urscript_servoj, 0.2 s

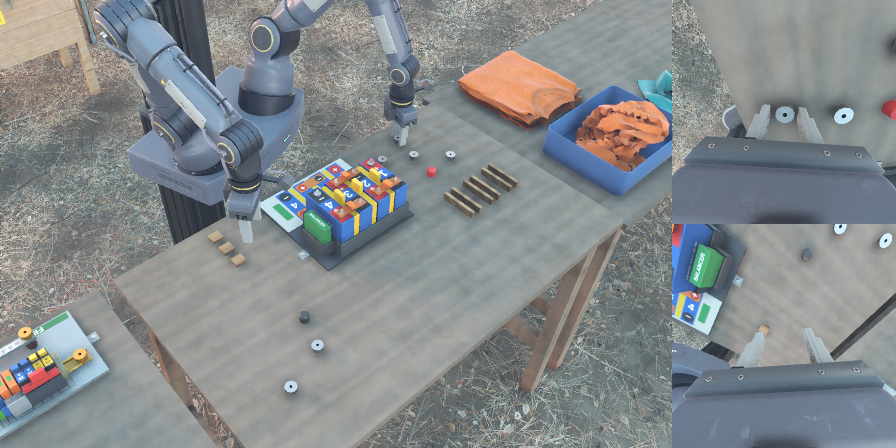R joints 11 7 -8 108 -21 59 -29, 371 -365 216, 1 0 -100, 34 -94 0, 57. L joints -1 40 -20 112 -16 25 55, 414 282 23, 0 0 -100, 81 -58 0, 39. Torso joints 584. Base. Camera 992 -1107 1213, -34 60 -72, 87 49 0
servoj([0.1898, 0.1225, -0.1407, 1.8921, -0.3607, 1.0323, -0.5014]) # right
rq_move(123) # right
servoj([-0.0238, 0.7046, -0.3453, 1.9574, -0.2780, 0.4388, 0.9605]) # left
rq_move(164) # left
set_torso([0.584])
set_base([0.000, 0.000, 0.0000])

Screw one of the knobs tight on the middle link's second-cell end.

servoj([-0.0246, 0.7031, -0.3459, 1.9584, -0.2784, 0.4405, 0.9606]) # left
rq_move(254) # left
set_base([0.000, 0.000, 0.0005])
